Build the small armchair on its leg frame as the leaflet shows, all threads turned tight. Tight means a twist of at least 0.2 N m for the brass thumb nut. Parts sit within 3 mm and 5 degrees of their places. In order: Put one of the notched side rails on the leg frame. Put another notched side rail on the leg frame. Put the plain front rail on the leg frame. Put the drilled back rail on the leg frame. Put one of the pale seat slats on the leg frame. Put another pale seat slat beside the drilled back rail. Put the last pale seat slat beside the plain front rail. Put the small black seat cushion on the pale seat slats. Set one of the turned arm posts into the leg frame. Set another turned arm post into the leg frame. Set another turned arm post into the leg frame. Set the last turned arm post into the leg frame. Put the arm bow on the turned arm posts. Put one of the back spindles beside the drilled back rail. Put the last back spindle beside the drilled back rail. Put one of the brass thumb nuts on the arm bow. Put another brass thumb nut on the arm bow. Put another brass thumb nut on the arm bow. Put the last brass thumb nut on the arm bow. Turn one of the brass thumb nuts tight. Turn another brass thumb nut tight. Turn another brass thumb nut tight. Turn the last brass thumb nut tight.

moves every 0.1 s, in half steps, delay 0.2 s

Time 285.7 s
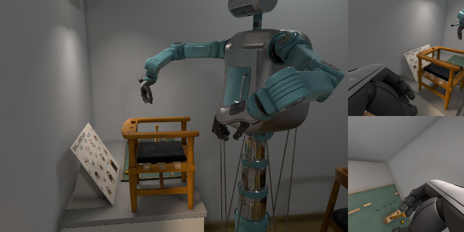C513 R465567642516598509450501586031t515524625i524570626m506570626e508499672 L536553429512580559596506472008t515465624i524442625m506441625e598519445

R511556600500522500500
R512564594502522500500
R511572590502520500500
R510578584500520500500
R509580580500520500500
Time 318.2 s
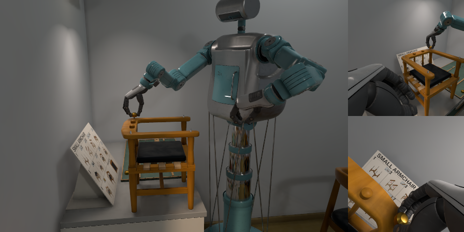C513 R453569572500600500400500493018t514529624i524561625m507562625e502538641 L554553470502580560599506488008t515465624i524442625m506441625e613520495

R506502501
R507502504
R504502507t502514496m499494498
R500502508
R496502507500500500500
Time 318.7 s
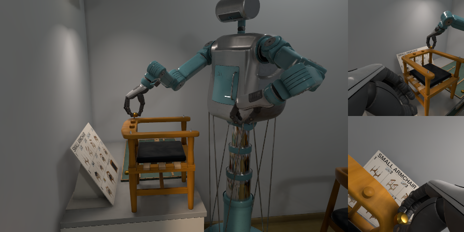C513 R454569572500600500400500492018t514529624i524561625m507562625e501538642 L554553470502580560599506488008t515465624i524442625m506441625e613520495

R493502506
R490502502
R490502500
R493504496
R496504493
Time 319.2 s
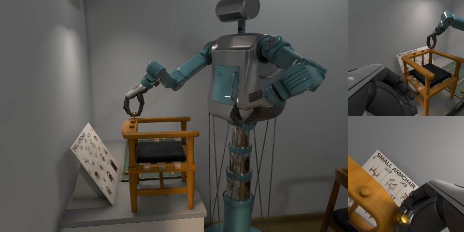C513 R453569573500600500400500492018t515529624i524561625m506562625e501538643 L555553470502580560599506488008t515465624i524442625m506441625e613520495

R501502496
R506498499t501510498i499496499m500496499
R504500501
R502502500
R502502500m500495498
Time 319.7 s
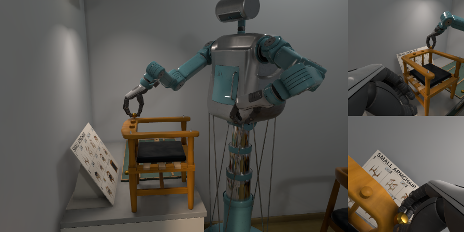C513 R453570572500600500400500493018t515529624i524562625m506563625e501538642 L554553470502580560599506488008t515465624i524442625m506441625e613520495

hold
hold
R502502500t501511497i499494498m500493497
R502504500t501509498i499495499m500495498
Rt500503500i500498500m500498500
Rt500499500i500501500m500501500
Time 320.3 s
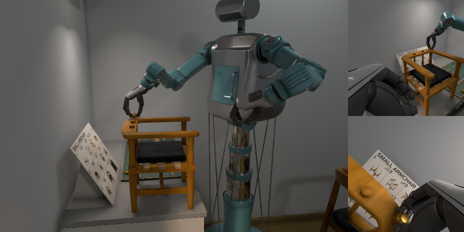C513 R453570572500600500400500493018t515529624i524562625m506563625e501538642 L554553470502580560599506488008t515465624i524442625m506441625e613520495

R502500500t500498500i500501500m500501500
Rt500498500i500502500m500501500
Rt500497500i500502500m500502500
Rt500494500i500507500m500506500
Rt500495500m500507499
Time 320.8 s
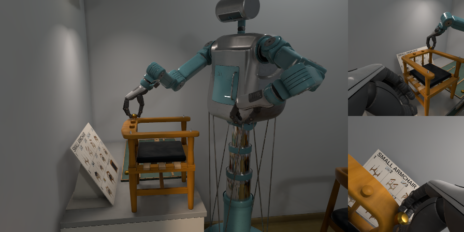C513 R453570572500600500400500492022t515528624i524565626m506565626e501539642 L554553470502580560599506488008t515465624i524442625m506441625e613520495

Ri500504499m500504499
Rt501499500
Rm500499500
hold
hold
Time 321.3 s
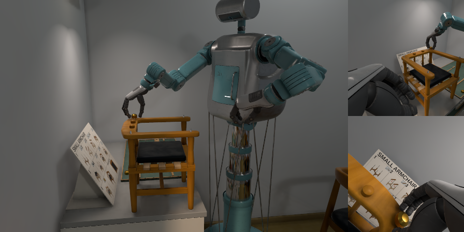C513 R454570572500600500400500492034t515522624i524571625m506572625e501539642 L554553470502580560599506488008t515465624i524442625m506441625e613520495

R500498500
R500492500
R500472502
R507450511t500499500i500501500m500501500
R522444540
R537454569e481514560
R547490587e488532579
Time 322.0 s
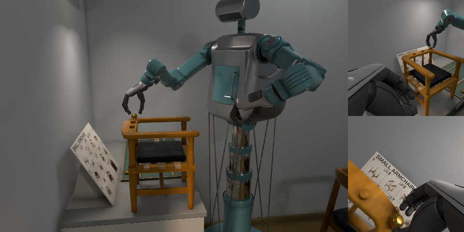C513 R454566572500600500400500492034t515522624i524571625m506571625e500537642 L554553470502580560599506488008t515465624i524442625m506441625e613520495

R550528591e502548588
R549558587
R546570582
R545578578
R543580576
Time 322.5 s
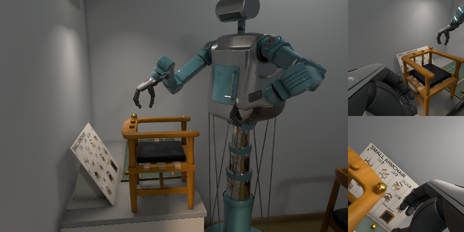C513 R465565593500600499400499492035t515522624i524572625m506572625e499547662 L554553470502580561599506488008t515465624i524442625m506441625e613520495

R540582573
R540582573e540526589
R542582572e540516591
R542582572
R541582570
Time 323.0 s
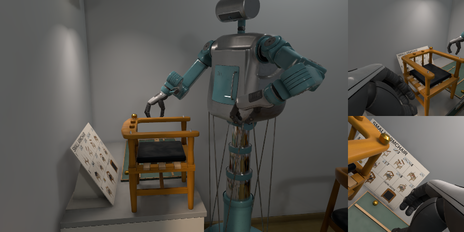C513 R476586613500600500400500492035t515522624i524572625m506572625e509558686 L554553470502580561599507488008t515465624i524442625m506441625e613520495

R539580571
R539580571
R540582573
R540582573e538482563
R540582573e534480556
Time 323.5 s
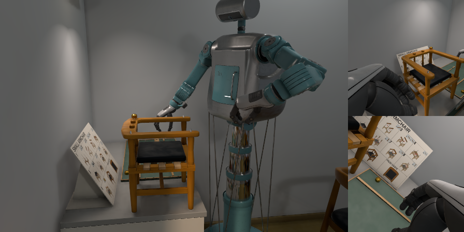C513 R487607632500600500400500492035t515522624i524572625m506572625e522559707 L554553470502580561599507488008t515465624i524442625m506441625e613520495

R539580571e534482547
R539580571e534484541
R541580570e533486533
R539578571e531490528
R533566560e525494519
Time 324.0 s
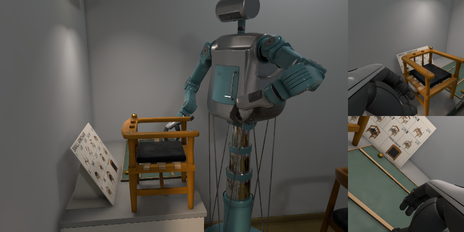C513 R497628651500600500400500492035t515522624i524572625m506572625e531554721 L554553470502580561599506488008t515465624i524442625m506441625e613520495

R525552545
R514528525
R506510509
hold
hold
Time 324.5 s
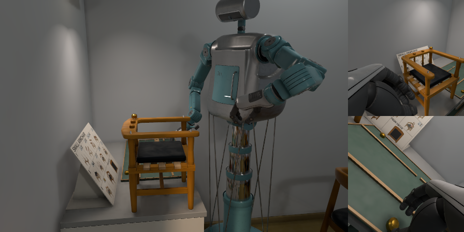C513 R505644665500600500400500492035t515522624i524572625m506572625e537553726 L554553470502580560599506488008t515465624i524442625m506441625e613520495

hold
hold
R500500498
hold
R498500499
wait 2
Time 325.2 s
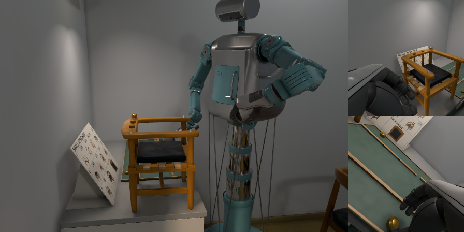C513 R505644664500600500400500492035t515522624i524572625m506572625e537553726 L554553470502580560599506488008t515465624i524442625m506441625e613520495

hold
R500516500
R500530500
R500536500
R500532500
R500520500
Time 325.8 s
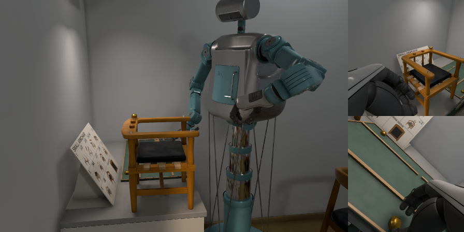C513 R505647664500600500400500493035t515522624i524572625m506572625e538554724 L554553470502580560599506488008t515465624i524442625m506441625e613520495

R500508500
R500506502t501503500i500498500m500497500
Rt501505500i500496500m500495500
hold
Ri500496500m500495500
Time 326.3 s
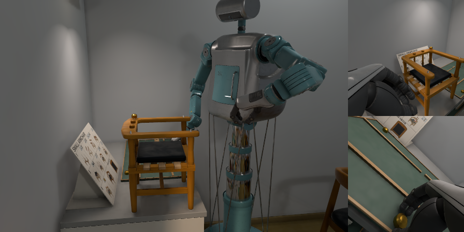C513 R505651664501600500400501492035t514522624i524571625m506571625e539556722 L555553470502580560599507488008t515465624i524442625m506441625e613520495

Rt501505500i500496500m500495500
Ri500496500m500495500
Rt501505500i500496500m500495500
Rt501506500i500496500m500495500
Rt501507500i500496500m500495500
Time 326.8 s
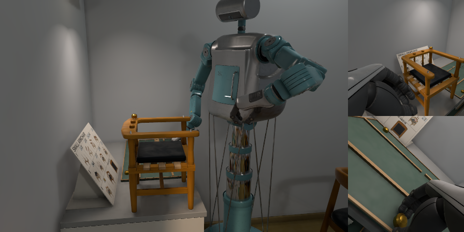C513 R505651664501600500400501492027t514524625i524566625m506564625e539556723 L555553470502580561599507488008t515465624i524442625m506441625e613520495

Rt501502499i500496500m500500499
Rt501502499i500496500
Ri500498500
Rt501509499m500496500
Rt501515498i499498499m500494499
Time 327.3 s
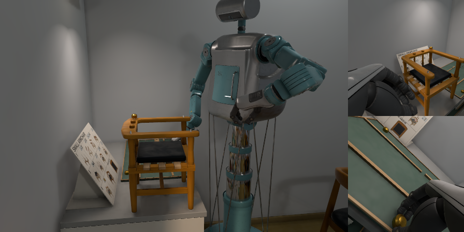C513 R505651664501600500400501492022t515524624i524560625m506561625e539556723 L555553470502580561599507488008t515465624i524442625m506441625e613520495

Rt502518496i499496498m500493498
Ri499495498
Rt502517496m500493497
hold
hold
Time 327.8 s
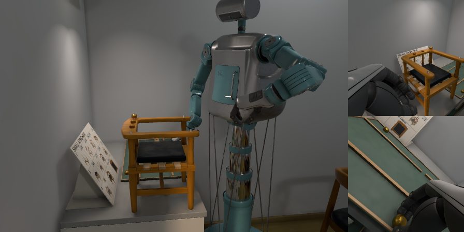C513 R505651664501600500400501492019t514526625i524559625m506559625e539556723 L555553470502580560599507488008t515465624i524442625m506441625e613520495

R496480501
R500454498
R502432483500498500500e483474523
R506420466500494500500t501513497e479478515
R505416443500490500500t501515497i499494498e480490501
